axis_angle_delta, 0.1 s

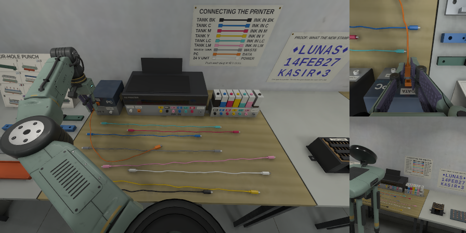R 764 405 109, 0 0 -100, 2 100 0, 12. Base. Head 0 45. Camera 237 0 570, 71 0 -71, 0 -100 0

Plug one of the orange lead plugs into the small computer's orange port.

position: 0.8 0.0 -0.1; rotation: 0.17 0.10 0.98 0.5; gripper: 0.0
base: 0.0 0.0 0.0
